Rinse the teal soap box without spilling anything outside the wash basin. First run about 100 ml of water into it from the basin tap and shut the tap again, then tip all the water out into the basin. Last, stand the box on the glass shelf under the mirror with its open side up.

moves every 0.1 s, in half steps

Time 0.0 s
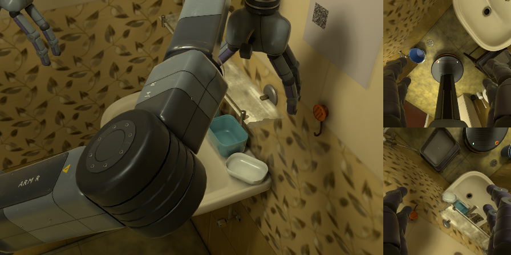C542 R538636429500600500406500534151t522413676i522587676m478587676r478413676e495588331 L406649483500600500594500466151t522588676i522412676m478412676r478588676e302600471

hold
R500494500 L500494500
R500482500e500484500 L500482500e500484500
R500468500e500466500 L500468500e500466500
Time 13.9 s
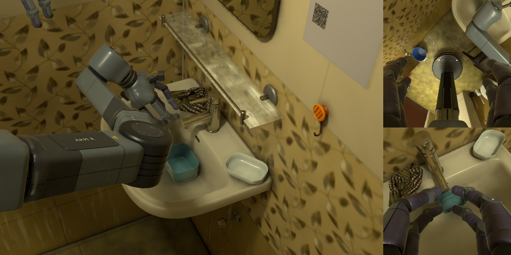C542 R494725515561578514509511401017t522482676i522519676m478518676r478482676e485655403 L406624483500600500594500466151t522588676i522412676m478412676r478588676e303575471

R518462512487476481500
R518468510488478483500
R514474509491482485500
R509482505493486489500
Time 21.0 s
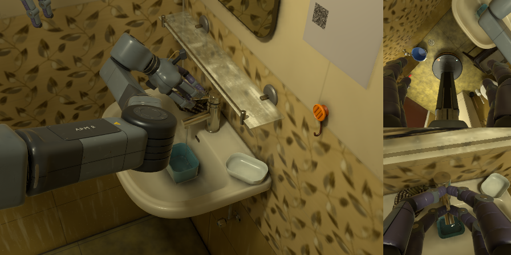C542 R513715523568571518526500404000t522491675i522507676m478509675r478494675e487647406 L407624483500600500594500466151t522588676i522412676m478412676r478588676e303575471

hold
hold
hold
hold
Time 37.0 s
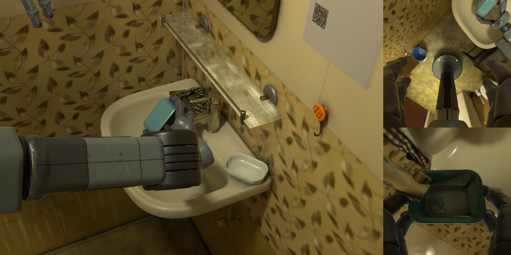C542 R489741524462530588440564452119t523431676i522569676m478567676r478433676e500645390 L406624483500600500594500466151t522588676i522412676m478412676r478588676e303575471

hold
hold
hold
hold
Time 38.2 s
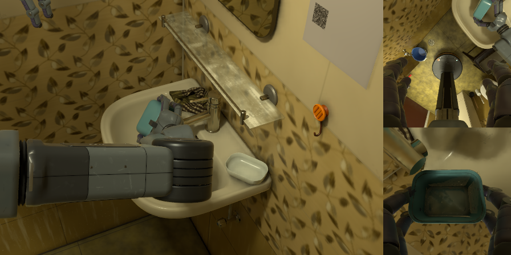C542 R482740521471549582456569443119t523431676i522569676m478567676r478433676e505641381 L406624483500600500594500466151t522588676i522412676m478412676r478588676e303575471

R472498500495498493500e493550461
R491496495495500491500e489560453
R503490493493500484500e486558450
R502488491491502477500e484552459
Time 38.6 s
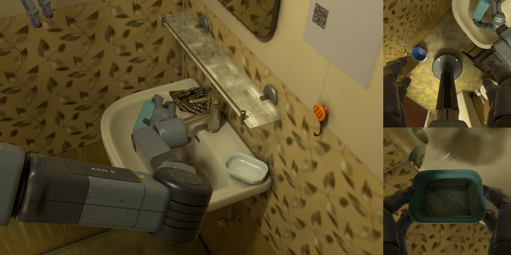C542 R480740520476557579463570439119t523431676i522569676m478567676r478433676e503653372 L406624483500600500594500466151t522588676i522412676m478412676r478588676e303575471

R495482496487502474500e485538475
R496480499484500472500
R494480498486500470500
R491480498484500469500
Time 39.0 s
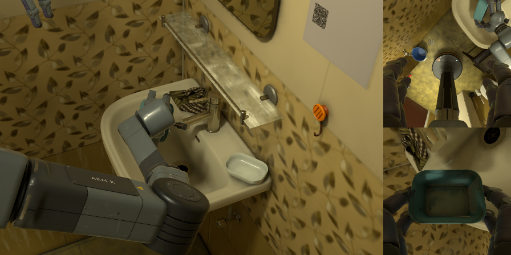C542 R480736519490569571478569430119t523431676i522569676m478567676r478433676e501658369 L406624483500600500594500466151t522588676i522412676m478412676r478588676e303575471

R493480497484500469500
R494478498484500469500
R493480497482500468500
R494480498482500468500
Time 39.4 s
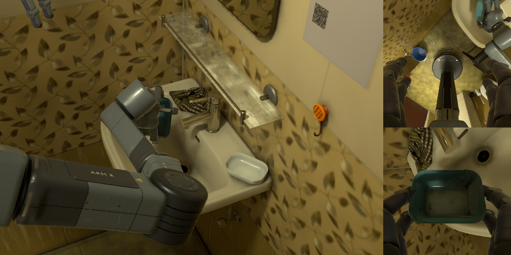C542 R479731518509578562495562422119t523431676i522569676m478567676r478433676e500657374 L407624483500600500594500466151t522588676i522412676m478412676r478588676e303575471

R493478497481498469500
R496476492481498469500
R503470484481496469500
R509464476481494469500
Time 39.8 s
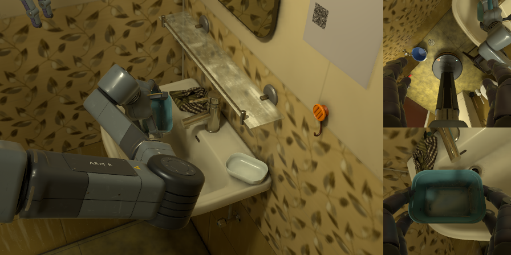C542 R480725515526582551510550414119t523431676i522569676m478567676r478433676e499655380 L406624484500600500594500466151t522588676i522412676m478412676r478588676e303575471

R517458470480492471500
R523454462480490474500t499518501i501473501m501475500r501524500
R528448456479488475500
R529444454477488474500
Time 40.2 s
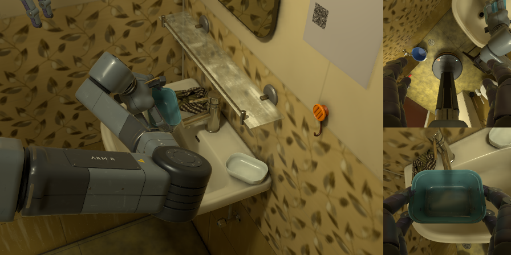C542 R486714505540582542526533409119t522431676i522569676m478567676r478433676e502649380 L406624483500600500594500466151t522588676i522412676m478412676r478588676e303575471

R533434457477488474500
R533424462479488475500
R531412474481488479500
R530406488484492482500
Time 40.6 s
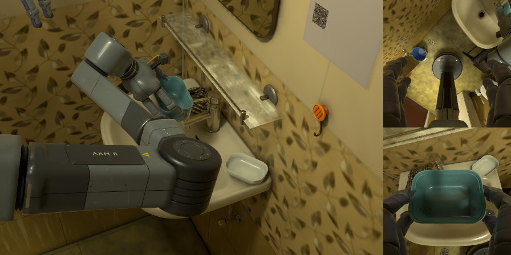C542 R494696498551579534539514409119t522431676i522569676m478567676r478433676e506641377 L406624483500600500594500466151t522588676i522412676m478412676r478588676e303575471

R527402501487494487500
R526402509490494490500
R527410514492496491500
R530434517494498495500
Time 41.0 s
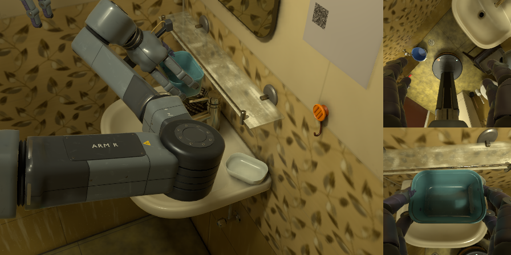C542 R500676500555577531543505410119t522431676i522569676m478567676r478433676e507634380 L406624483500600500594500466151t522588676i522412676m478412676r478588676e303575471

R533452519495498496500e504460514
R536462519497498495500e508434512
R542470521e508424509
R548480524498500499500e505422507
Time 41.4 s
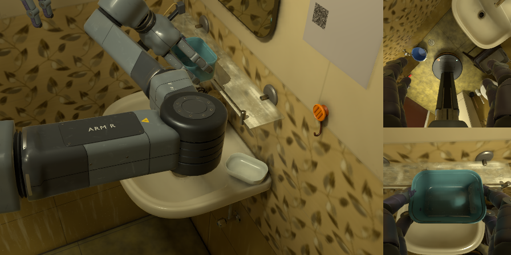C542 R509669505557576530544501410119t522431676i522569676m478567676r478433676e508622383 L407624483500600500594500466151t522588676i522412676m478412676r478588676e303575471

R557488525e502422507
R561496529e497424507
R564502532e491426511
R564504532e483422517
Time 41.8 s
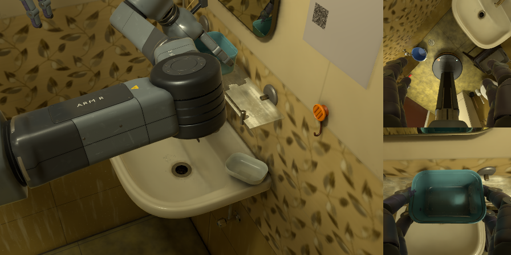C542 R523668511558576529544501410119t522431676i522569676m478567676r478433676e507605386 L407624483500600500594500466151t522588676i522412676m478412676r478588676e303575471

R558508530e480432522
R546520522e482462522
R531532515e489488517
R514538509e495504509
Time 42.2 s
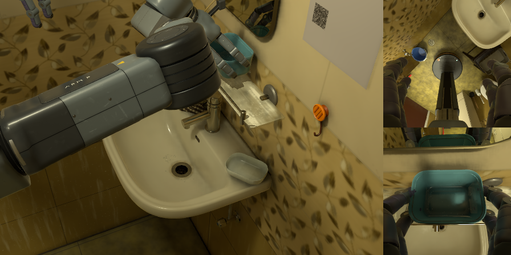C542 R533673516558576529544501410119t522431676i522569676m478567676r478433676e503596391 L406624483500600500594500466151t522588676i522412676m478412676r478588676e303575471

R502532501e499508504
R498516499
hold
hold
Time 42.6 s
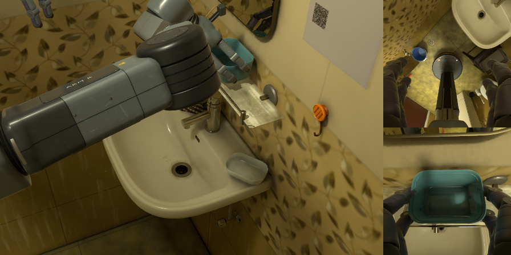C542 R533677516557576529544501410119t522431676i522569676m478567676r478433676e503597392 L407624483500600500594500466151t522588676i522412676m478412676r478588676e303575471

R498500499
R500502500
R500506500
R500510500
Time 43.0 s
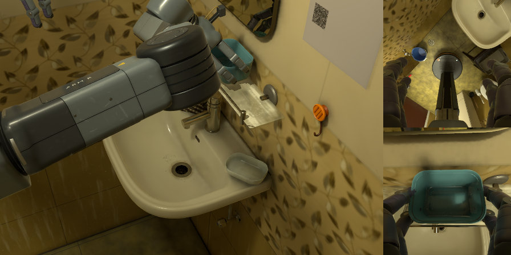C542 R533678516557576529544501410119t522431676i522569676m478567676r478433676e503597392 L407624483500600500594500466151t522588676i522412676m478412676r478588676e303575471

R500510500
R498508499
R498506499
R500506500
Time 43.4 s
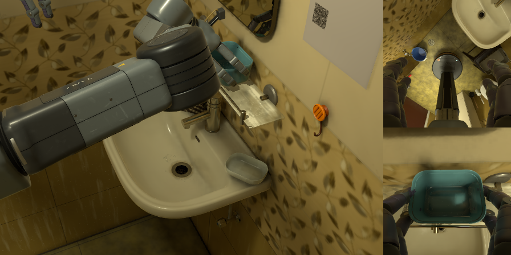C542 R533679516557576529544501410119t522431676i522569676m478567676r478433676e503598392 L406624483500600500594500466151t522588676i522412676m478412676r478588676e303575471

R500506500
R498508499
R500510500
R500500500
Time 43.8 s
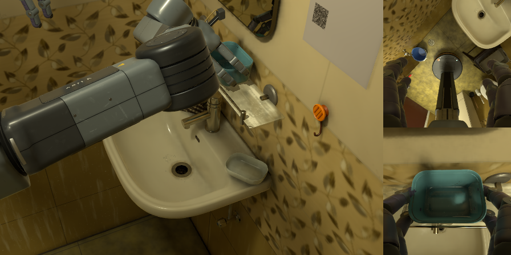C542 R533679516558576529544501410119t522431676i522569676m478567676r478434676e503598393 L406624483500600500594500466151t522588676i522412676m478412676r478588676e303575471

hold
hold
hold
hold
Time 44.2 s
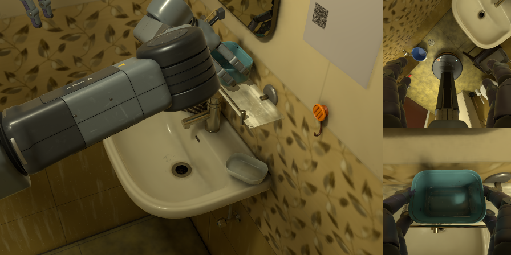C542 R533679516557577529544501410119t522431676i522569676m478567676r478434676e503598393 L406624483500600500594500466151t522588676i522412676m478412676r478588676e303575471

hold
Rt500513501i500481501m500482501r500517501
Rt500504501i500495501m500495501r500505501
Rt500499500i500501500m500501500r500499500
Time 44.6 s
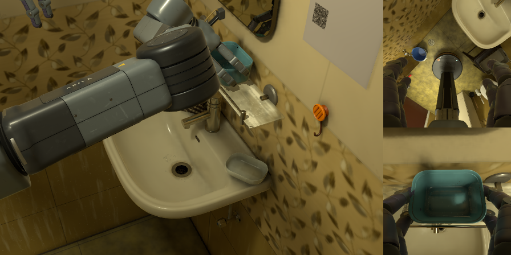C542 R533679516557577529544501410121t522430676i522570676m478568676r478433676e503598393 L406624483500600500594500466151t522588676i522412676m478412676r478588676e303575471

Rt500498500i500502500m500502500r500498500
Rt500497500i500503500m500503500r500497500
Rt500496500i500504500m500504500r500495500
Rt500488500i500512500m500512500r500487500
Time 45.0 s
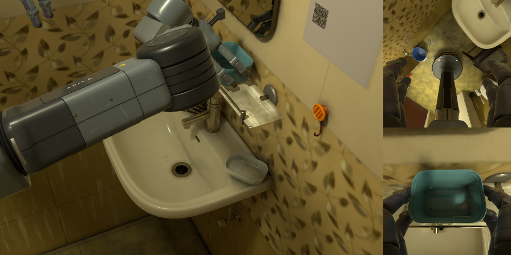C542 R533680516557576529544501410130t522425676i522575676m478572676r478428676e503598393 L407624483500600500594500466151t522588676i522412676m478412676r478588676e303575471

Rt500491500i500509500m500511500
hold
hold
Rm500501500r500499500
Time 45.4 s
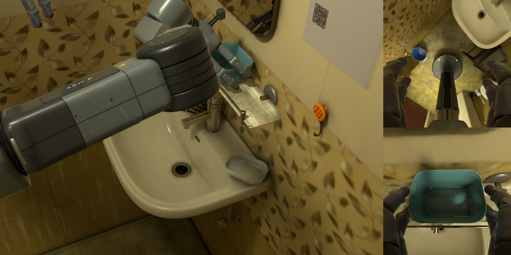C542 R533679516557576529544501410146t522417676i522583676m478582676r478418676e503598393 L406624483500600500594500466151t522588676i522412676m478412676r478588676e303575471

hold
R497496497
R488484493
R477470487
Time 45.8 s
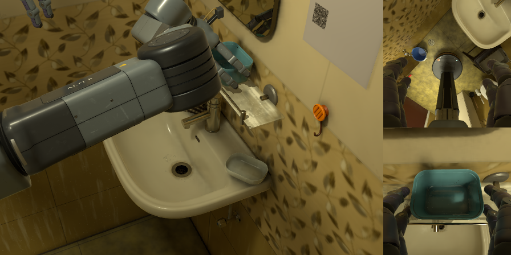C542 R531677515557576529544501410146t522417676i522583676m478583676r478417676e503597392 L407624483500600500594500466151t522588676i522412676m478412676r478588676e303575471

R467460483
R460456480
R449456474500500500500
R442456470
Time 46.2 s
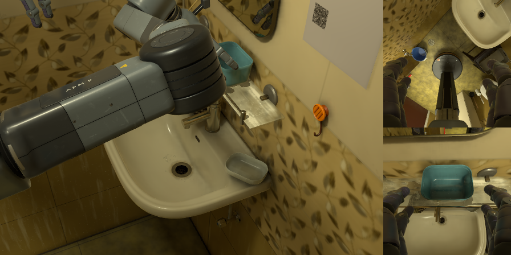C542 R521668510557576530545502411146t522417676i522583676m478583676r478417676e505594387 L406624483500600500594500466151t522588676i522412676m478412676r478588676e303575471

R442462470
R445470473e499480489
R458478479
R472484487
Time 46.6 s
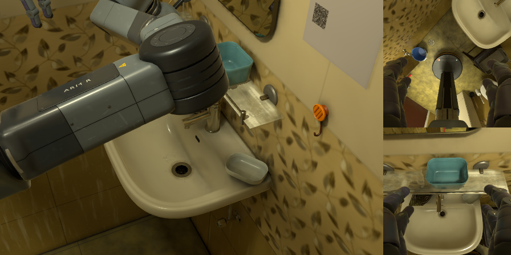C542 R510661504557576530545502411146t522417676i522583676m478583676r478417676e505590383 L406624483500600500594500466151t522588676i522412676m478412676r478588676e303575471

R487492494
hold
hold
hold
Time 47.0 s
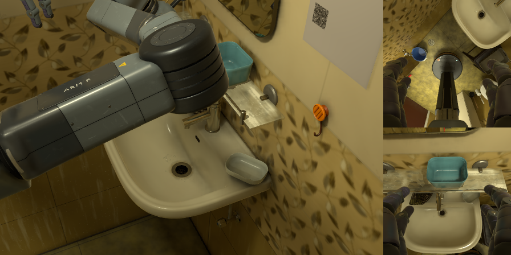C542 R509661504557576530545501410146t522417676i522583676m478583676r478417676e505590383 L407624483500600500594500466151t522588676i522412676m478412676r478588676e303575471

hold
hold
hold
hold
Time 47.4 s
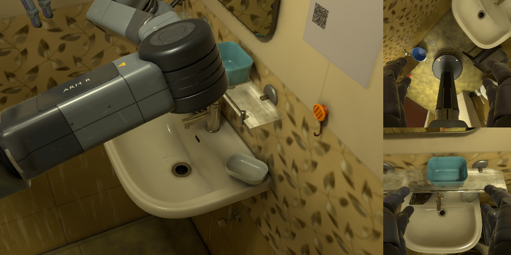C542 R509661504557576530545501410146t522417676i522583676m478583676r478417676e505590383 L406624483500600500594500466151t522588676i522412676m478412676r478588676e303575471

hold
hold
hold
hold
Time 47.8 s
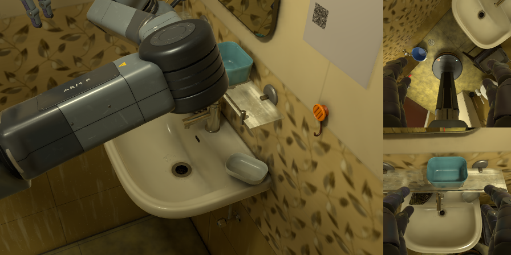C542 R509661504557576530545501410146t522417676i522583676m478583676r478417676e505590383 L406624483500600500594500466151t522588676i522412676m478412676r478588676e303575471

hold
hold
hold
hold
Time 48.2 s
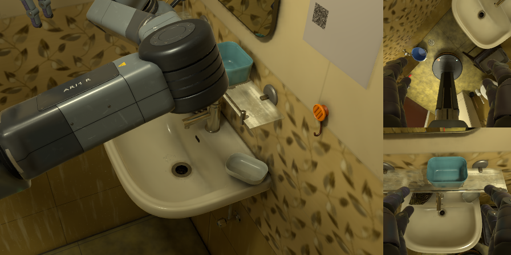C542 R509661504557576530545501410146t522417676i522583676m478583676r478417676e505590383 L406624483500600500594500466151t522588676i522412676m478412676r478588676e303575471

done
